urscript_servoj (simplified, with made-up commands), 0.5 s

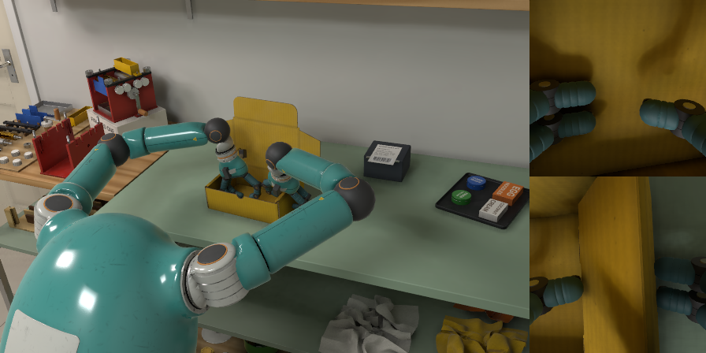R joints 125 65 -84 106 -100 64 -16, 610 -92 27, 44 21 -87, 3 -98 -22, 47, tips 0 -32 129, 12 31 131, -12 33 130. L joints 116 50 -68 87 -87 81 -23, 588 30 9, 12 -25 -96, 5 -97 25, 29, tips 0 24 129, 12 -23 131, -12 -23 130. Torso joints 329. Base. Camera -651 -838 942, 73 47 -49, 51 -86 -7
right: servoj([2.1795, 1.1417, -1.4646, 1.8446, -1.7385, 1.1108, -0.2787])
right: rq_move(160)
right: set_thumb([0.000, -0.032, 0.129])
right: set_index([0.012, 0.031, 0.131])
right: set_middle([-0.012, 0.033, 0.130])
left: servoj([2.0270, 0.8726, -1.1861, 1.5217, -1.5159, 1.4118, -0.4004])
left: rq_move(196)
left: set_thumb([0.000, 0.024, 0.129])
left: set_index([0.012, -0.023, 0.131])
left: set_middle([-0.012, -0.023, 0.130])
set_torso([0.329])
set_base([0.000, 0.000, 0.0000])

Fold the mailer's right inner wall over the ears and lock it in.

right: servoj([2.1902, 1.1249, -1.4937, 1.8739, -1.8432, 1.1423, -0.2288])
right: rq_move(250)
right: set_thumb([0.000, -0.008, 0.121])
right: set_index([0.012, 0.010, 0.123])
right: set_middle([-0.012, 0.011, 0.123])
left: servoj([1.9981, 0.8779, -1.1930, 1.5357, -1.5314, 1.3788, -0.4000])
left: rq_move(177)
left: set_middle([-0.012, -0.041, 0.139])
set_base([0.000, 0.000, 0.0002])
